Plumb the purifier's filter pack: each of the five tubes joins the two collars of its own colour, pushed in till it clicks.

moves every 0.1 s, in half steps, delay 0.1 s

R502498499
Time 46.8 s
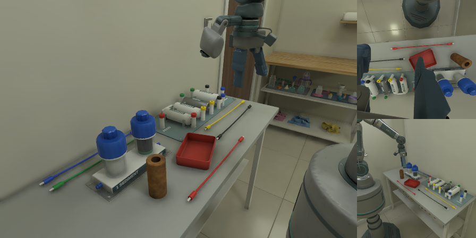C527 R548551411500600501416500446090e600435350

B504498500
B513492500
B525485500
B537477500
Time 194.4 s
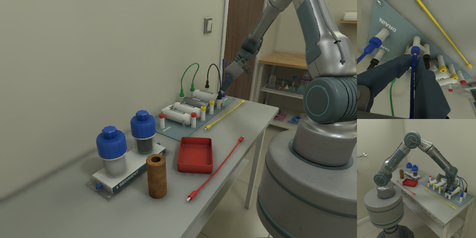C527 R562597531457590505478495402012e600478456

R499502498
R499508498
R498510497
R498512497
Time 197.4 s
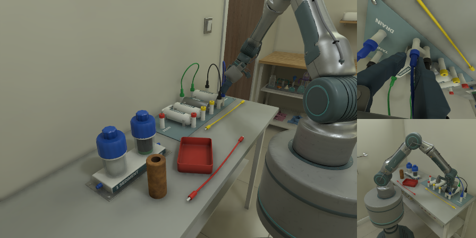C527 R562601531456590506479496402025e600480457

hold
R503494498
R509492496
R523488494500500497500
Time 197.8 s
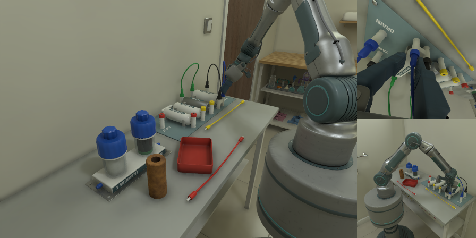C527 R562600531456590506478496402025e600479457

R535484490504498495500
R543482491508492487524
R543484494513486481500
R536490499514482475500
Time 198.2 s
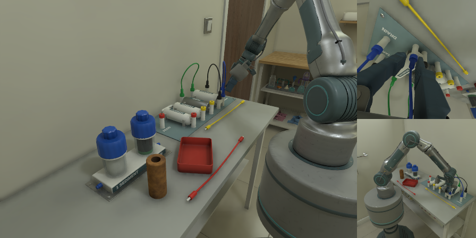C527 R570598530463592509483502401025e602476453

R533496501516480471500
R531500502517480468500
R531502505517478468500
R531504505517478468500
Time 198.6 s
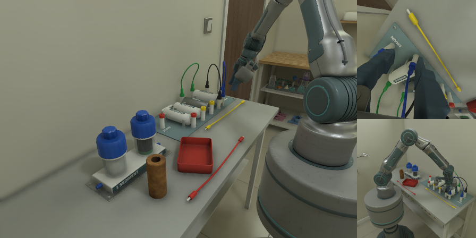C527 R577598531480597515499516401049e600473450

R532504507515476470500
R532502507515476470500
R533500508515476470500
R532500507515476470500
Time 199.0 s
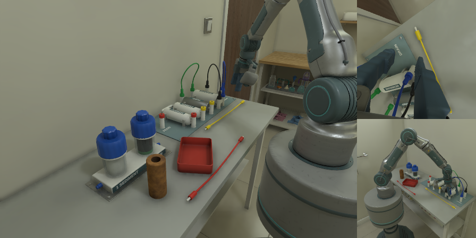C527 R583599533497597524520524405049e598473449

R531500505513474471500
R529498506512474469500
R527498507511474470500
R526498509509476469500
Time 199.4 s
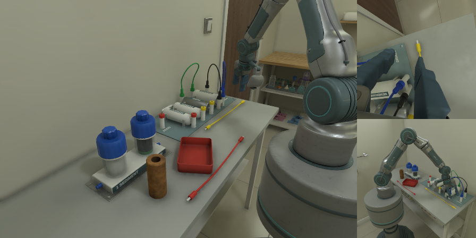C527 R589599535512594533542526413049e596472448

R526500509509476469500
R525498507511474467500
R522498506511474467500
R522496506511476467500
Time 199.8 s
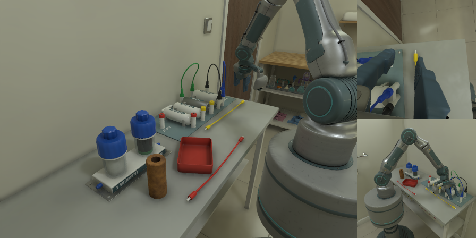C527 R594600537524587543562520424049e594473448

R523496508511478467500
R525494507513478466500
R523492505516478467500
R522492506516478467500
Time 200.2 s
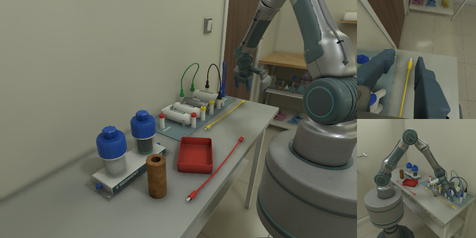C527 R599599539535576554576510436049e592474449

R520494508516480467500
R517500507516482467500
R513502505517482466500
R511506505518484467500
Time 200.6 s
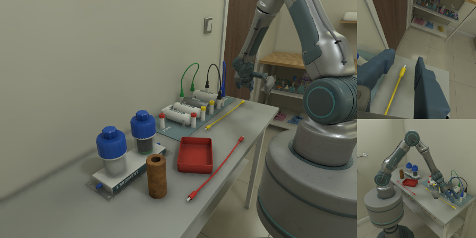C527 R603599541543560567585498447049e589478453

R505508504519486469500
R501508504516488474500
R498506504512490479500
R498504501508494487500
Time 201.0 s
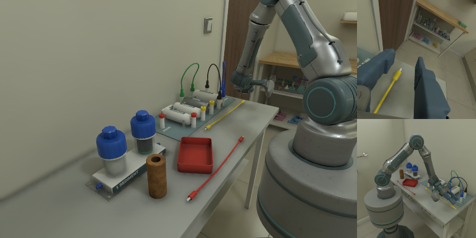C527 R603601542546544577588488454049e585485459

hold
hold
hold
R496506498500500500479
R489518498
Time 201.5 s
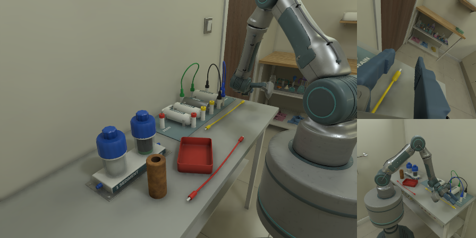C527 R603602542546542578588486455049e584487460

R480534500
R473544500
R476540500
R482528498500498500500
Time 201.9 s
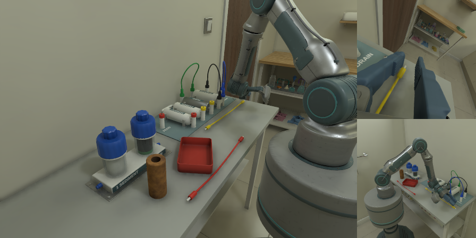C527 R598610542547542578588486455028e579494464

R492512499
hold
hold
hold
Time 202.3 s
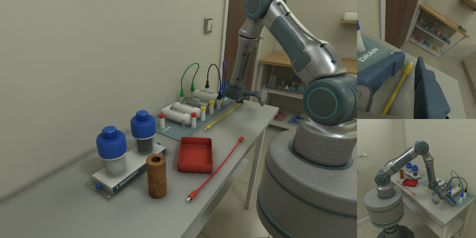C527 R597612543546542578589486456028e578495465

R500506497
R503514498
R503524498
R502524499
R500520497
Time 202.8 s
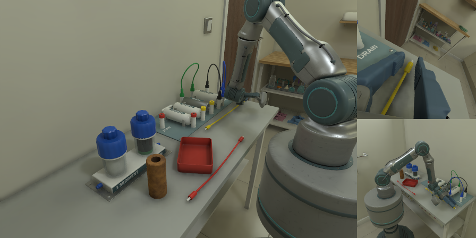C527 R597616543546542578589486456028e577499468

R499512498
R499508498
R499508498497500500472
R500508497497500500500
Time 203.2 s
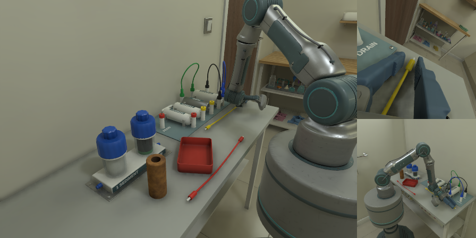C527 R597618543546541579589487455027e577500468

hold
hold
hold
hold
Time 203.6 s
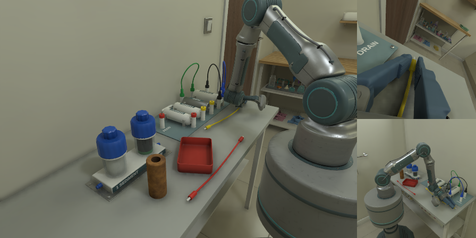C527 R597618543546542579589487456012e576501468

hold
hold
R500488493496500505500
R495468489494500509500
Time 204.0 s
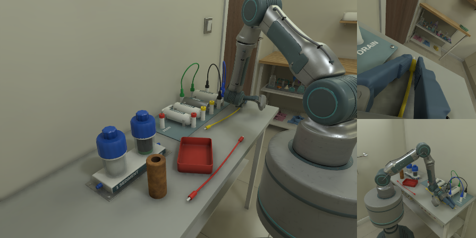C527 R597618543546542579589486456011e577500468

R486436483492500516500
R476416473486498522500
R468400466484496526500
R462396461484496526500
